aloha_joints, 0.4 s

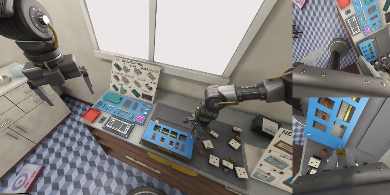R joints 92 32 -125 108 -57 -8 -124, 465 -253 904, 0 0 -100, 95 30 0, 24. L joints 145 39 -115 131 -72 39 -152, 380 258 1267, 0 0 -100, 48 -88 0, 110. Torso joints 839. Base. Camera 130 4 1535, 69 4 -72, 6 -100 0
[2.536, 0.685, -2.004, 2.290, -1.248, 0.687, -2.658, 1.00, 1.613, 0.550, -2.190, 1.878, -0.989, -0.134, -2.170, 0.22, 0.839, 0.000, 0.000, 0.000]

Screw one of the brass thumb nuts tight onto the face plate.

[2.536, 0.685, -2.004, 2.292, -1.248, 0.687, -2.657, 1.00, 1.560, 0.578, -2.146, 1.867, -1.013, -0.169, -2.318, 0.14, 0.839, 0.000, 0.000, 0.000]
